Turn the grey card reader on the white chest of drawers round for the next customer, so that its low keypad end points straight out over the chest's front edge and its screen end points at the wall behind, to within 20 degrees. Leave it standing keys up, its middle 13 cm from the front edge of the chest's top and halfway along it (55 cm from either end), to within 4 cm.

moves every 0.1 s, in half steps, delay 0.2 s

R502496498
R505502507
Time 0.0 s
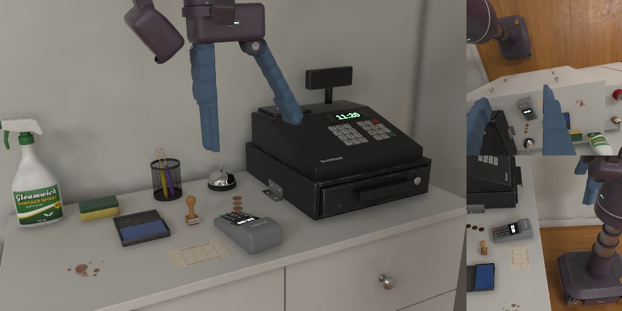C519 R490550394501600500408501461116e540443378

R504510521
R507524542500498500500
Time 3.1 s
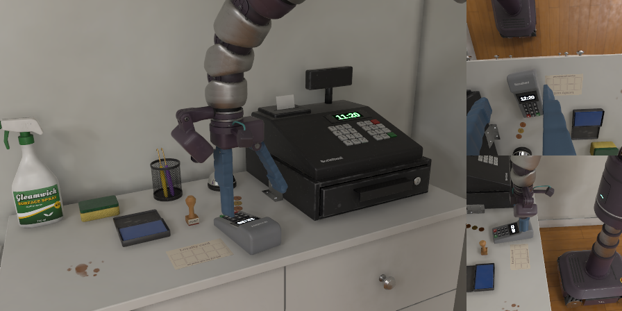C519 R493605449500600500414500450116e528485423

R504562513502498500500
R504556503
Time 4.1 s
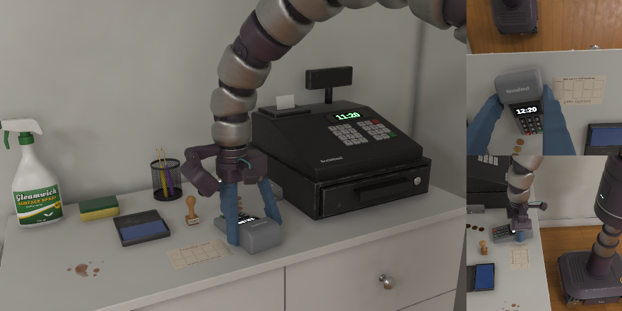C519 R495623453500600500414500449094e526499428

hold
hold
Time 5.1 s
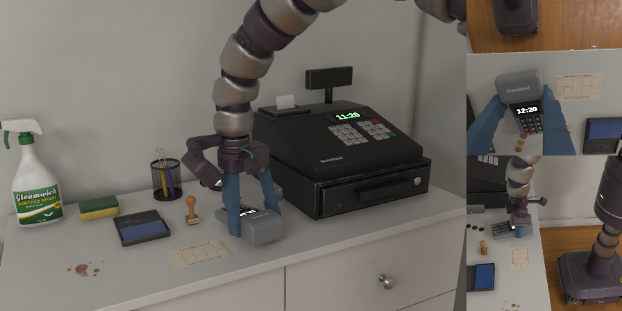C519 R498616455500600500414500449086e529493429

hold
R502496498502500500500
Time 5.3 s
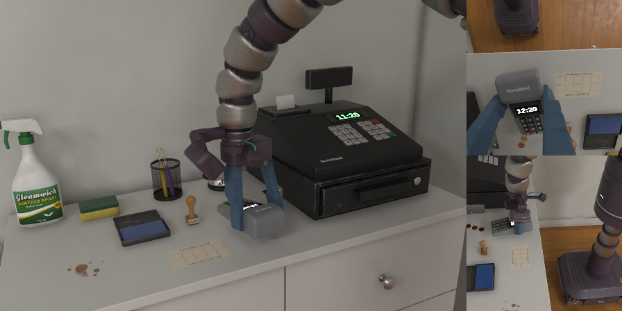C519 R498615455500600499414500449086e529493429

hold
hold
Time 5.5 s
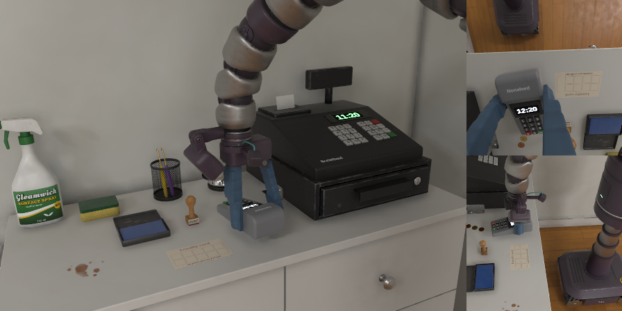C519 R498615455500600500414500449086e529493429

hold
hold
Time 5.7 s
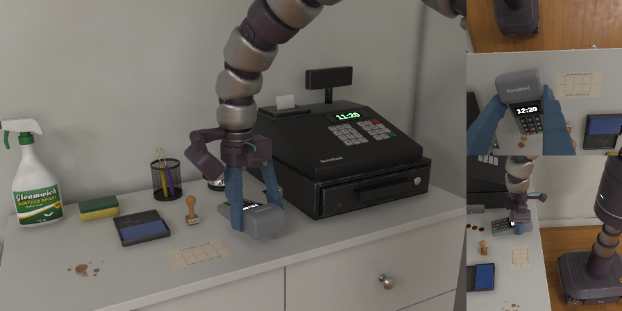C519 R498615455500600500414500449086e529492429

hold
R506494499502494498500
R511494498502484498500
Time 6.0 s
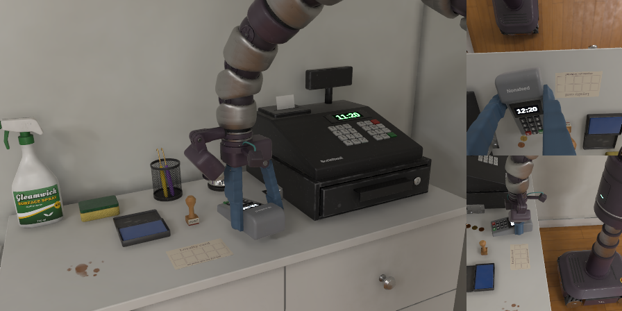C519 R498615455500600500414500449086e529492429

R517494497500466500500
R523494498500452500500
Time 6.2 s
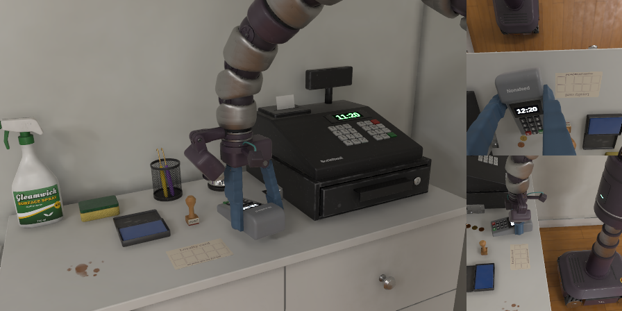C519 R498615455500600501416501446086e530492428

R530494501500438498500
R534496502500430498500
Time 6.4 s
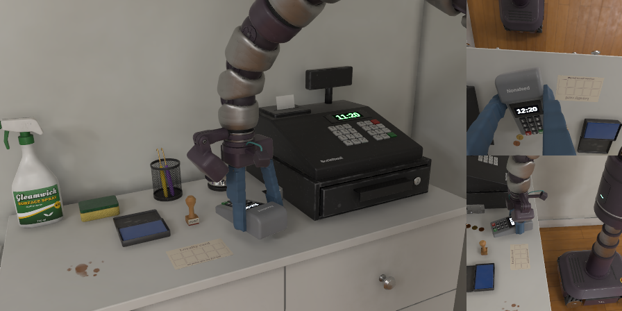C519 R501615455500600501429500430086e532491429

R538496503500426498500
R537496506501426496500
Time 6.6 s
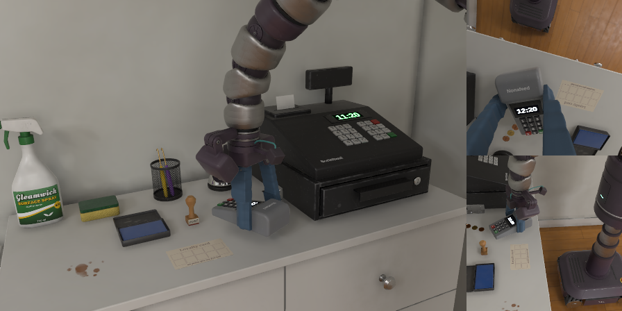C519 R504615455499600500450500413086e534490430

R534494512500426498500
R529494517500424498500
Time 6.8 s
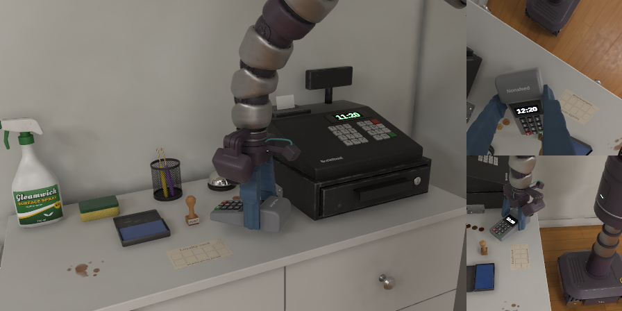C519 R508615456500600500477500403086e537490431

R529492521502424498500
R526494523502424498500
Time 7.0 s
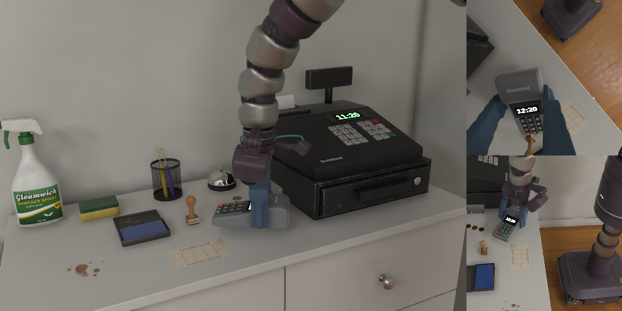C519 R511615458500600499506499400086e540490433

R522494524502424500500
R518494525502424500500
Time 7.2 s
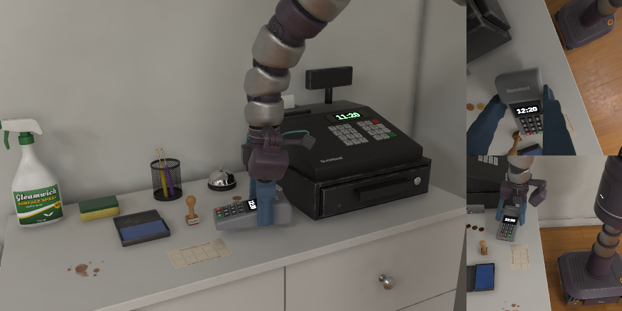C519 R513615460500600500527500404086e543490435

R514496527504426501500
R509498528504424501500
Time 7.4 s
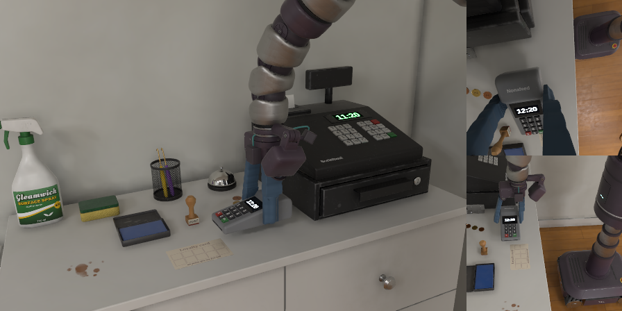C519 R515615462500600499554499416086e545491437

R505500527502422498500
R501502529502426498500
